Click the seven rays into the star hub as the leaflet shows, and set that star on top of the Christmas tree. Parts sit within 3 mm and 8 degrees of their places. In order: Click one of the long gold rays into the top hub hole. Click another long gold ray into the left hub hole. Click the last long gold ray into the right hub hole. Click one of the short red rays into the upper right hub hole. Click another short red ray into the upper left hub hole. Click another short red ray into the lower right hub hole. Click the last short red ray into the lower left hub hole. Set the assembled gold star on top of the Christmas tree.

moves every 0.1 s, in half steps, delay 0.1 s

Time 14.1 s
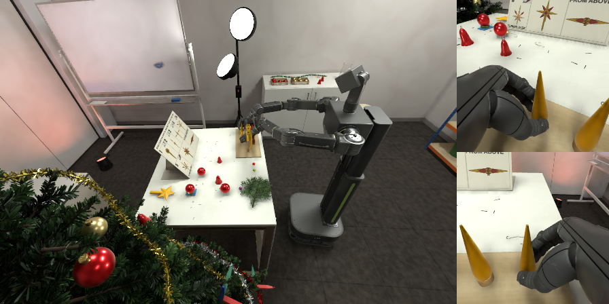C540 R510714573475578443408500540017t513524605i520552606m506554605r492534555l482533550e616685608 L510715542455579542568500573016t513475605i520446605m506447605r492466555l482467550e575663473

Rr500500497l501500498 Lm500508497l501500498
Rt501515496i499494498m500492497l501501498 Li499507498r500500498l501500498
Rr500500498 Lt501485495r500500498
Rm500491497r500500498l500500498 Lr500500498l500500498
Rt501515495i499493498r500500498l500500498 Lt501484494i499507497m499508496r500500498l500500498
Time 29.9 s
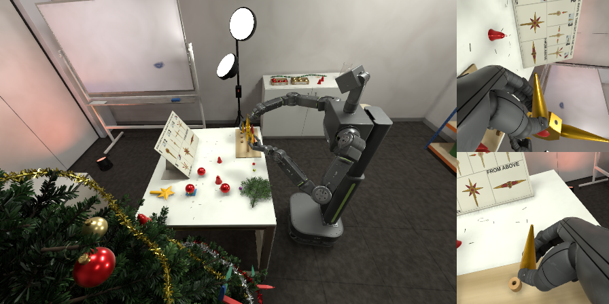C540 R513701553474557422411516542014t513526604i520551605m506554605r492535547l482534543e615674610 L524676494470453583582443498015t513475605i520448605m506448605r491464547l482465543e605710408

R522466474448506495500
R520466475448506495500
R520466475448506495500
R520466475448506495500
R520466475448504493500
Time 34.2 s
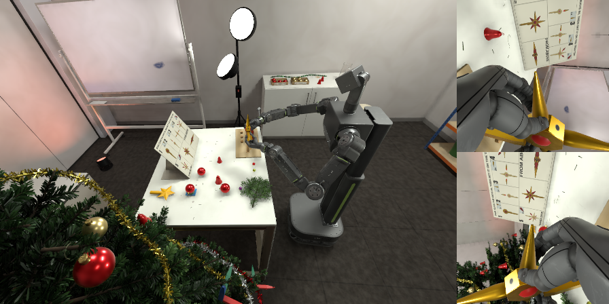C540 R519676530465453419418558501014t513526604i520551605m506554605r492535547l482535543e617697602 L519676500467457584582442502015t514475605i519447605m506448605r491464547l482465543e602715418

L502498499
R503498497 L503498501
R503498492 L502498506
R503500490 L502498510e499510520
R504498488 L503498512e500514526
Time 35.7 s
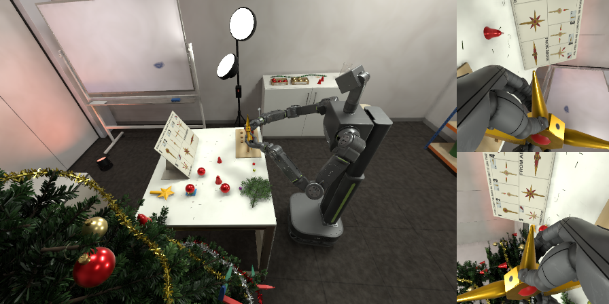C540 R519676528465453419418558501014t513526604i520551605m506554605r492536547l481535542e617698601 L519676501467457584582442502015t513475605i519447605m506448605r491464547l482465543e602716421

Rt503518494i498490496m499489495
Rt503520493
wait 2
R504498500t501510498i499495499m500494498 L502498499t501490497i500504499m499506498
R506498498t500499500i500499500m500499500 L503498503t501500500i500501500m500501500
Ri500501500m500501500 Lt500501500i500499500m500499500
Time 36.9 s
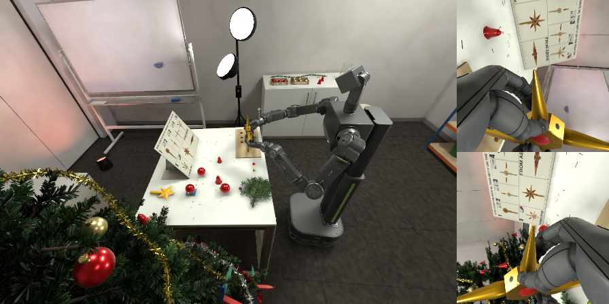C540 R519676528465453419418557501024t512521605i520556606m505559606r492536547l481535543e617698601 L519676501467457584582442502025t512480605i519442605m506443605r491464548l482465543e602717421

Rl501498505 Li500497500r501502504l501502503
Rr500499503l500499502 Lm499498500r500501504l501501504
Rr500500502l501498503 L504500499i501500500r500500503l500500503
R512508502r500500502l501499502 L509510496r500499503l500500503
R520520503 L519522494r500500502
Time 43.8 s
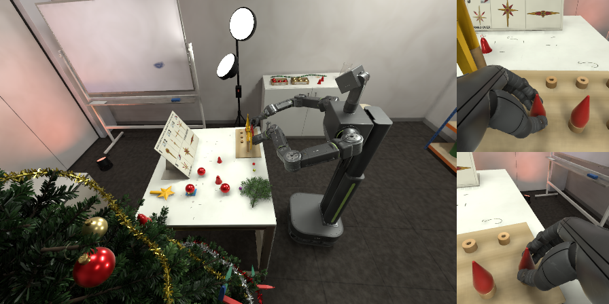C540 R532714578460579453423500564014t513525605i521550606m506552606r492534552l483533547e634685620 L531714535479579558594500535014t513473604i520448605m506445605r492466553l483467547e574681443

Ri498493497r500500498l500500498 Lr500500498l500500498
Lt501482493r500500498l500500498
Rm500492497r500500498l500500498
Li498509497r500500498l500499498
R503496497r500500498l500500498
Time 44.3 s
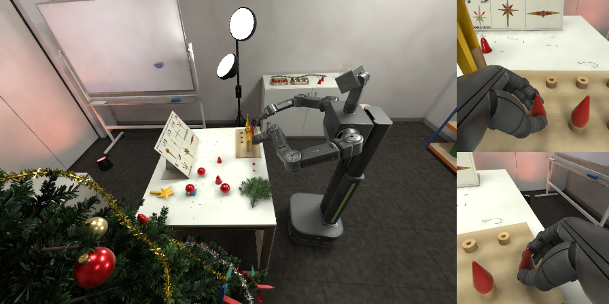C540 R532714578460579453423500564014t513525605i520550605m505552606r492534550l482533545e634685620 L531714535479579558594500535014t513473604i521448605m506445605r492466550l482467545e574681443

R503488497 L501490497m499509496r500499498
R501478497 L501480497
R501466497r500501499l500501499 L501466497e493468503
R500454494498500501500 L506456493e491450493
R493434477489502500500 L520446475510500498500r500499499l500499499e494436464
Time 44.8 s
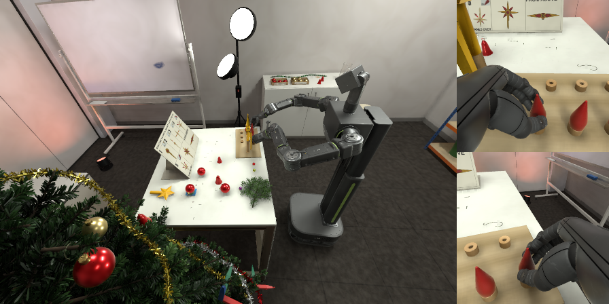C540 R531709577460578452423500564014t513525605i520550605m505552606r492534548l482534543e634683620 L531710535479579558594500535014t513473604i520448605m505446605r492465548l482466544e573677443

R484414455477502501500 L534442452522498496500e504448434
R480402435466502501500r499501499l500501499 L543434429530494494500e515464408
R483398421461502500500t500516495 L539426415534488493500e524476398
R493400412461502499500t501518494i499492497m500490496 L528416409535486490500
R502406409460500497500t501520493i498491497r500501500 L513410409536484488500
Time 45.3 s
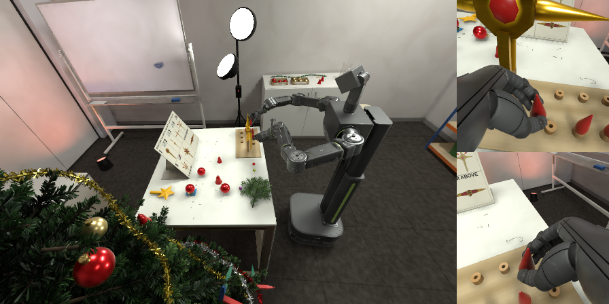C540 R528692566459567438424512564014t513525605i520550605m505552606r491535547l482535542e626680617 L537697523478568570592490539014t513473604i520448605m505446605r492464547l482465543e575669427

R510408406460500497500t501521493i498490497m499489496e457484474 L498406410536484488500
R511412405457500496500 L487402415538484487500
R509414404459500495500t502521493m499489495 L477402421540484488500
R503418406459500495500 L469402428542482487500e534478441
R494424410462500496500 L465406439541480490500
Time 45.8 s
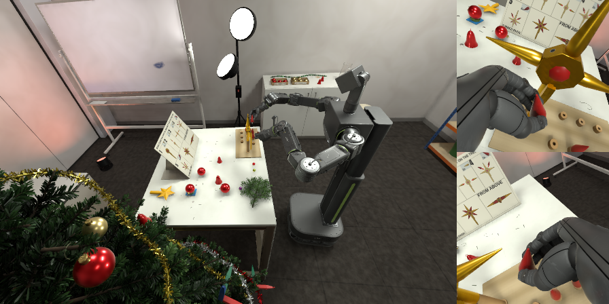C540 R529675547460549422425532558013t512525605i520550606m505552606r492536547l482535542e617677611 L534678508475550583585471544014t513473604i520448605m505446605r492464547l482465543e583666410

R485428413462502496500 L461412447541480490500
R478436418464502495500 L455420458539478491500
R474442424466502496500 L452428467537478491500
R480458445475502497500 L461448479527482493500
R489476468
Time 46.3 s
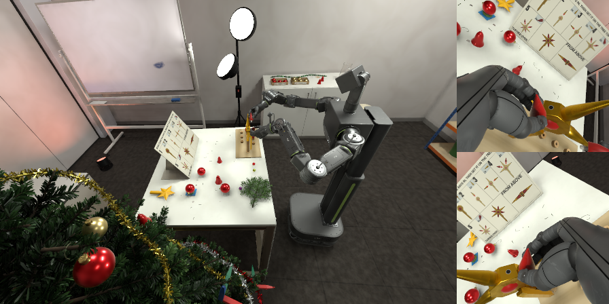C540 R524662531461531413427546550013t513525605i520550606m505552606r492536547l482535542e607676601 L524662500466530589576454545014t513473604i520448605m505446605r492464547l482465543e585663406

hold
hold
hold
hold
hold
hold
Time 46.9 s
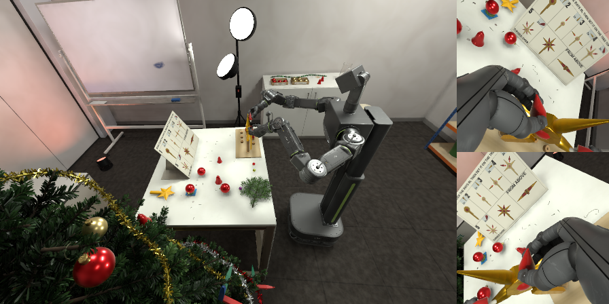C540 R523661529460528413427548549013t512525605i520550606m505552606r492536547l482535542e606676600 L523661499464528589575452546014t513473604i520448605m505446605r492464547l482465543e585663407

R503500503 L503498503
R504500505
L503498503
hold
L503500501
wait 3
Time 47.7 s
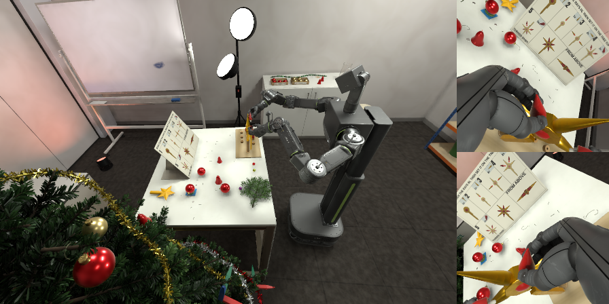C540 R524661530460528413427548549013t512525605i520550606m505552606r492536547l482535542e606676600 L523661499464528589575452546014t513473604i520448605m505446605r492464547l482465543e585663407

R490504496496502501500 L490504506503500501500
R477510490494504502500 L477508512503502503500
R473516487493504503500 L474514515
R479516485 L478514515
R490514487 L488514513
R497508488 L498510512
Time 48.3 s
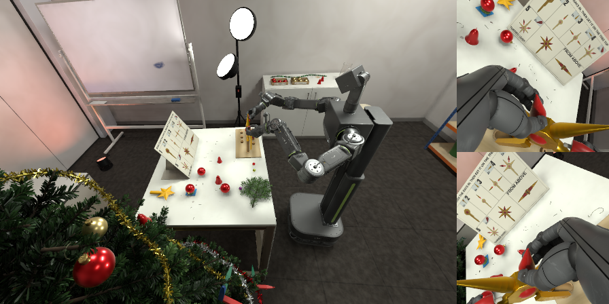C540 R519663528459525413427549548013t512525605i520550606m505552606r492536547l482535542e605678598 L519663502464527590576452544014t513473604i520448605m505446605r492464547l482465543e583665409

R503508490 L502508510
R503506490 L503506507
L502504506
hold
hold
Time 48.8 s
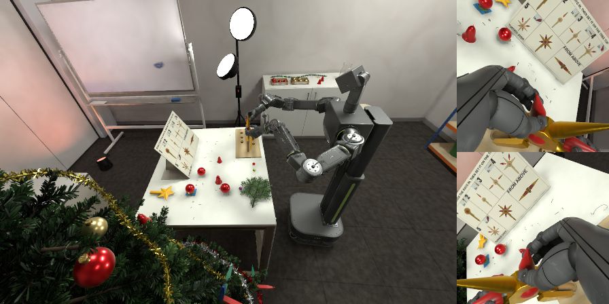C540 R519665526458525413427548548013t512525605i520550606m505552606r492536547l482535542e604679597 L518665503464526590576452544014t513473604i520448605m505446605r492464547l482465543e583666411

hold
R504500500
hold
R502500499 L503500503
R503502497 L504502505
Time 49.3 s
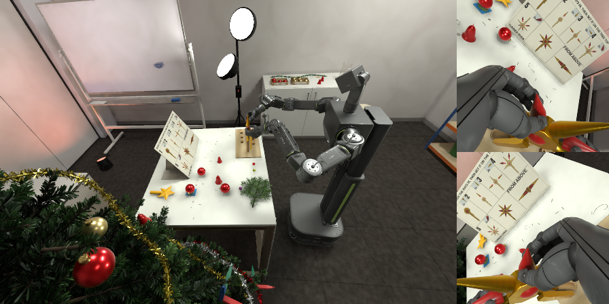C540 R519665526458525413427548548013t512525605i520550606m505552606r492536547l482535542e604679597 L519665504464526590576452544014t513473604i520448605m505446605r492464547l482465543e582666411

R502504495 L502504506t502483494i498510496
R504506494 L503506507
R503506492 L503506507
R503506492e497496499 L503506507
Re497496499
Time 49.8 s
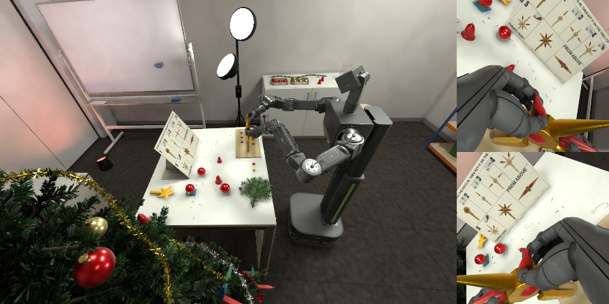C540 R519666525458525413427549549013t513525605i520550606m505552606r492536547l482535542e604680596 L519666505464526590576452544014t513473604i520448605m505446604r492464547l482465543e582667411

L502504506
R501502497 L501502504
R500500500 L501500502
R501498502 L502498499
R501494504 L501494497
Rt500521492m500490496 L502494495
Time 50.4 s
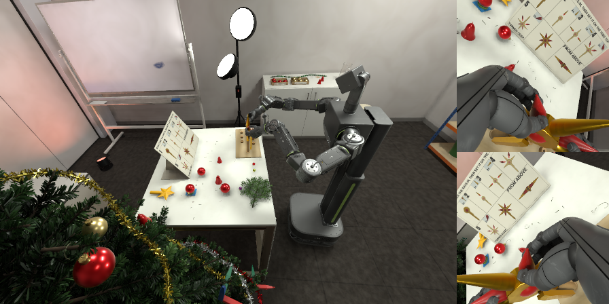C540 R519666525458525413427549548013t513525605i520550606m505552606r492536547l482535542e604679597 L519666505464526590576452544014t514473604i520448605m505446604r492464547l482465543e582667411

hold
R503494503
hold
hold
hold
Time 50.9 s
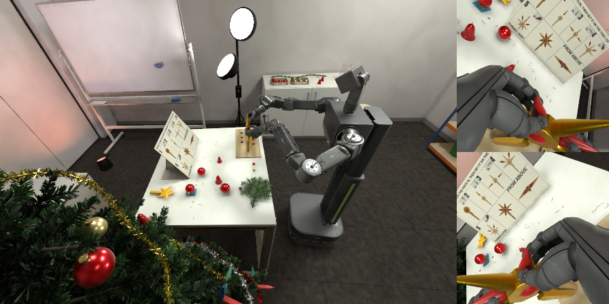C540 R519666525458525413427549548013t512525605i520550606m505552606r492536547l482535542e604679597 L519666504464526590576452544014t513473604i520448605m505446604r492464547l482465543e582667411

hold
R503500501t501511497i499495498m500495498 L502500499t500491498i499505499m500504499
Rt500501500i500499500m500499500 L503500501t500499500i500501500m500501500
R504502499t500499500i500501500m500501500 Lt500501500i500499500m500499500
Rt500499500i500502500m500502500 L503500503t500501500i500498500m500498500
Rt500499500i500502500m500502500 Lt500501500i500498500m500498500
Rt500498500i500503500m500503500 Lt500502500i500497500m500497500
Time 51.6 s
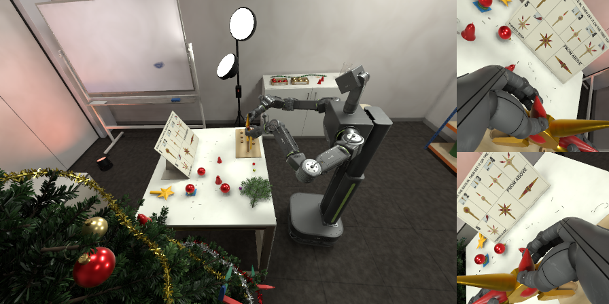C540 R519666525458525413427549549018t512523605i520552606m506554606r492536547l482535542e604679597 L519666505464526590576452544018t513476605i520446605m505444605r492464547l482465543e582667411

Rt500492499i500509499m500508499r500500501l500499503 Lt500507500i500494500m500494500r500500501l500500502
R503498501t500494499m500507499r500498505 Li500494500r500503503l500501503
Rt500497500i500506500r500499504l500498505 Lm500498500r500502505l501503504
Rm500501500l500499502 Ll500501504
Rr500499503l500500501 Lr500500503
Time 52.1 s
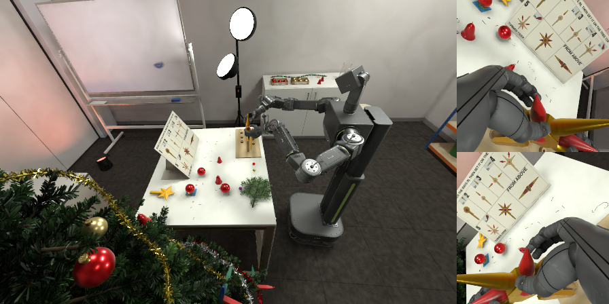C540 R519666525458525413427549548032t512517605i520561605m506562605r492535551l481533547e604679597 L519666505464526590576452544031t513482605i520440605m505439605r492467552l482467547e582667411

Rl501500501 Ll500500502
R507496508r500499503l500500502 L505496491r500500502
R513492521l500500501 L513492478
R525488540l500500501 L522486459l500500501
R536482559l501500501 L536480440r500500501
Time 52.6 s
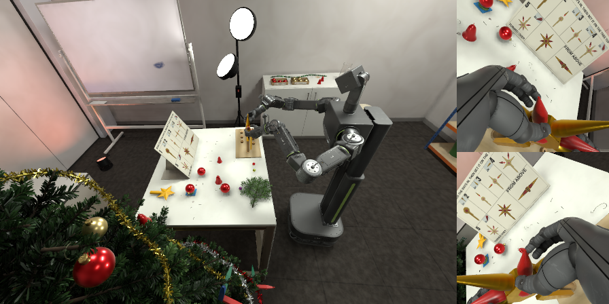C540 R521665529458525413427548549032t512517605i520561606m506562605r492533555l482533548e606679599 L520665501464526590576452544031t513483605i520439605m505439605r492467555l482467550e583667409

R549490569507498501500 L552490451494506502500
R556508570517496504500l500500501 L566512488483516507500
R557530568529492508500 L572536534472526511500
R550550566536490509500 L567554566465530514500e483504522
R541564565540488508500e559500552 L557564583463534515500e469506536
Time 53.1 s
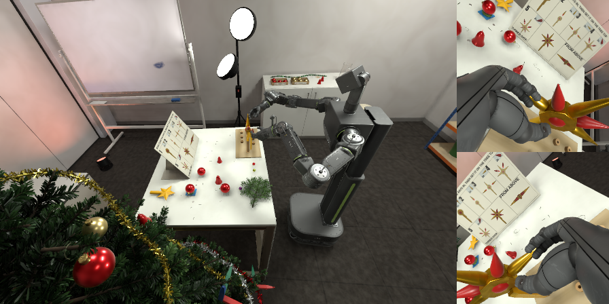C540 R530668540460534415424540552032t512517605i520561606m506562605r492533555l482533550e616680610 L531668500472535589582461541031t513483605i520439605m505439605r492467555l482467550e587667404

R534570562540488508500 L548568588464534517500e465508553
R526574560542486507500 L539572592464534517500e461512563
R522576560542486507500 L532574595464534517500e458514573
R514576561542484507500 L519576596463534515500e457512582
R508578562541484505500 L507576598461534516500e459512585
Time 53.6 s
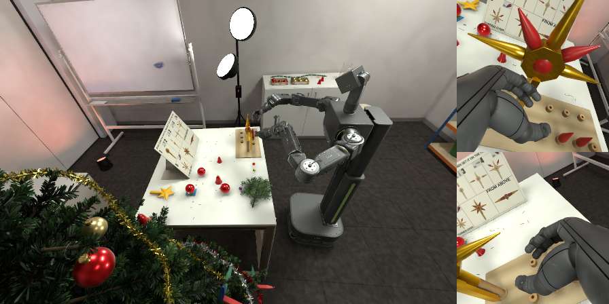C540 R535685554465556425417520553032t512517605i520561606m506562605r492533555l482533550e627680618 L539685520488556582595482527031t513483605i520439605m505439605r492467555l482467550e580669416

R502578564541482505500 L492578598461534516500e462512593
R499578563541482505500 L480578596462534518500e466508593
R496580564541480505500 L467578589464534517500e470504598
R495580562543480504500 L453578581464534517500e476502596
R495568552536482503500 L454564562469528515500e483500580
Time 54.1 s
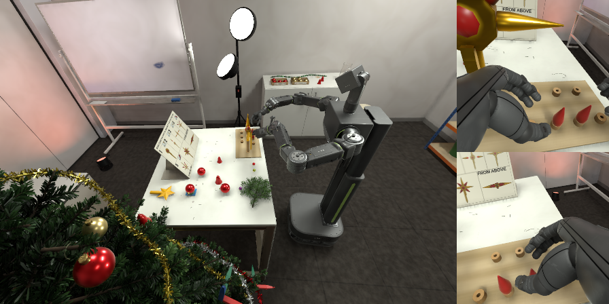C540 R535701567472574439411503545032t512517605i520561606m506562605r492533555l482533550e633681621 L534701538498575566600497506031t513483605i520439605m505439605r492467555l482467550e574670434

R498544533 L467542537480518508500
L484518515
hold
hold
hold
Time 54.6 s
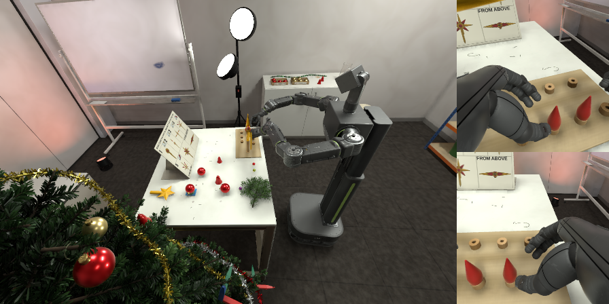C540 R535705571474578444409500542032t512517605i520561606m506562605r492533555l482533550e634681621 L531705542500579561600500500031t513483605i520439605m505439605r492467555l482467550e572670440

R501498497
hold
hold
R502496495
R501496493 L502498495
hold
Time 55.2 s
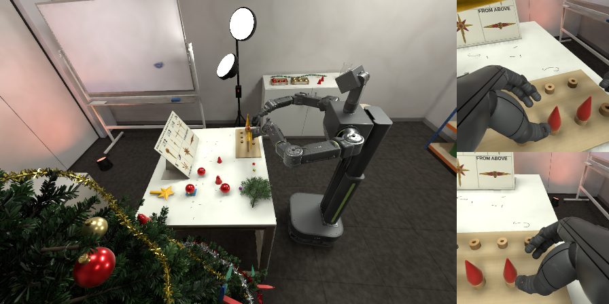C540 R535705570474578444409500542032t512517605i520561606m506562605r492533555l482533550e634681621 L531705542500579561600500501031t513483605i520439605m505439605r492467555l482467550e572670441

hold
L501498497
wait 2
R497514486 L502514510
R491530478502500499500 L501530523501500502500
R486540471 L499542530
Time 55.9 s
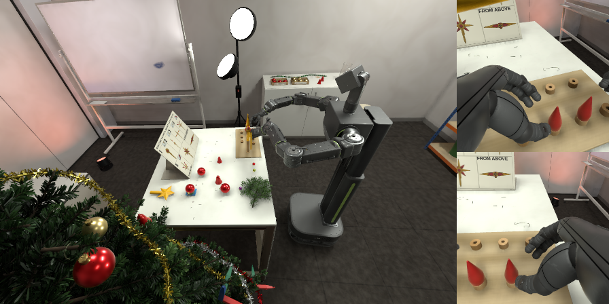C540 R534707569474579444409500542032t512517605i520561606m506562605r492533555l482533550e633682620 L531707543500579561600500501031t513483605i520439605m505439605r492467555l482467550e572671442

R486540471 L500542532
R489536472 L500536526
R495528476 L504528520
R498518484 L503518512
R500508489 L504508505
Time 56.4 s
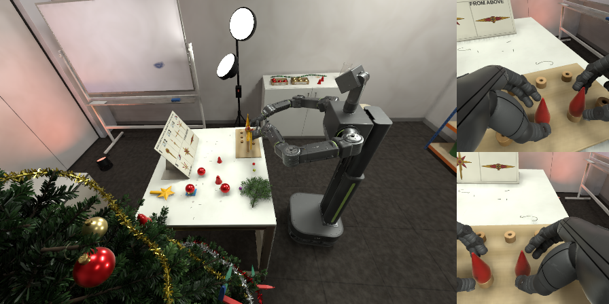C540 R531714565475579444409500542032t512517605i520561606m506562605r492533555l482533550e630686617 L531714548499579561600500500031t513483605i520439605m505439605r492467555l482467550e573676447

hold
hold
hold
hold
Rt500506500i500494500m500495500 Lt500494500i499505500m500504500
hold
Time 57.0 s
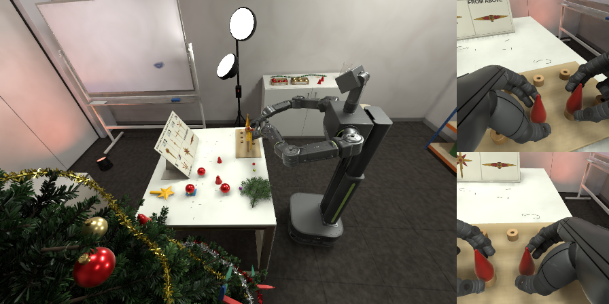C540 R531714564475579444409500542029t512518605i520560606m506561605r492533555l482533550e629686617 L531714549499579562600500501029t513482605i520440605m505440605r492467555l482467550e573676448

Rt500506500i500494500m500495500 Lt500494500i500505500m500504500
Rt500505500i500494500m500494500 Lt500495500i500505500m500504500
Rt500505500i500494500m500495500 Lt500495500i500505500m500504500
Rt500501500i500493500m500494500 Lt500495500i500505500m500504500
Rt501505499i499497499m500498499 Lt500496499i500502500m500501500
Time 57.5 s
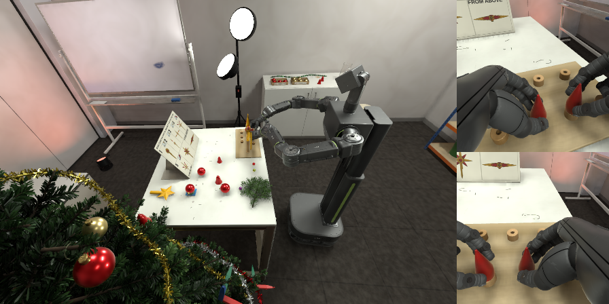C540 R531714564474579444409500542016t512523605i520551606m506553606r492533555l482533550e629686617 L531714549499579562600500501017t513475605i520447606m505445605r492467555l482467550e573676448

Rt501514496i499495498m499495498r500501499l501500499 Lt501488496i499505498m500504498r500499499l501500499
Rt502522493i498493497m499493496r500500497l501500498 Lt501481493i498508497m500507497r500500497l501500498
Rt502522492i498491496m499491496 Lt502480492i498510496m500509496
Rt502521492i498489496m500490496r500500498l500500498 Li498511496m500510496l501500498
Rr500500498l500500498 Lr500500498l500500498
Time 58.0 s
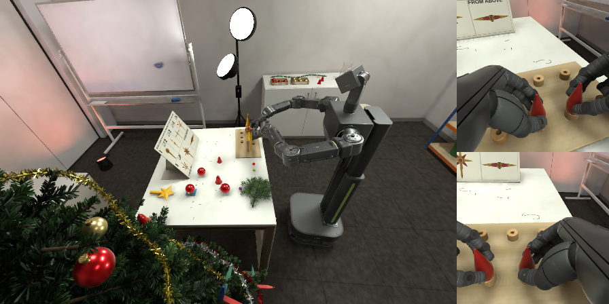C540 R531714564474579444409500542013t513526605i520551606m505553605r492534552l482533547e629686617 L531714549499579562600500501014t513473604i520448605m505445605r492467553l483467548e573676448

Rr500500498 Lr500500498l500500498
Rr500500498l501501498 Lr500500498l500500498
hold
Rr500500498l500500498 Lr500500498l500499498
hold
R503494497 L501494497
R503484497t501520493r500501499l500501499 L501484497r499499499l500499499
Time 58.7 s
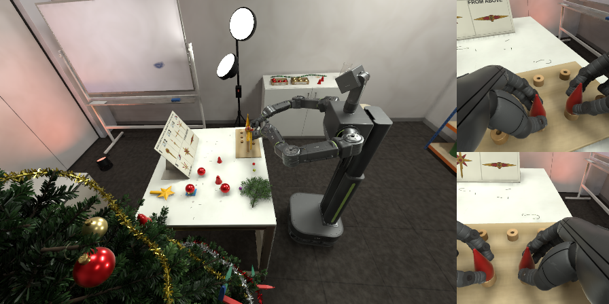C540 R531714564475579444409500542013t513526605i520551606m505553605r492533549l482534544e629686617 L531714549499579561600500501014t513473604i520448605m505446605r492467549l482466544e573676448

R501472497 L501472497
R501460497 L502460499e496476501
R502458495494502496500 L505458491506498493500e497476488
R506466487481506490500r499501499 L511466480517494483500r500499499
R508478482469510482500 L518476469525490471500
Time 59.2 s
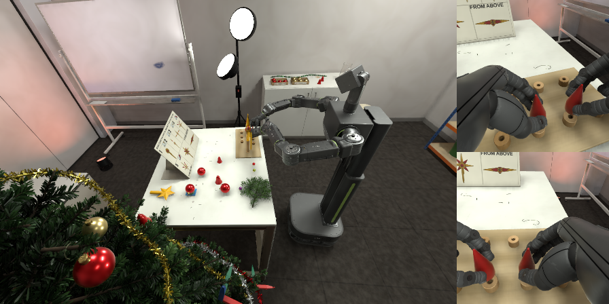C540 R531708564475578442410503543013t512526605i520551606m505553606r492535548l482535543e629684617 L531708548501577563600497502014t513473604i520448605m505446605r491466548l482465543e572673446

R508486477463512478500 L521484461530488467500
R507488475460512475500 L524486458533486463500
R507488475460512475500 L524488458532486461500
R507490475459512473500 L525488460532486461500
R507490475459512473500 L523488461532486461500
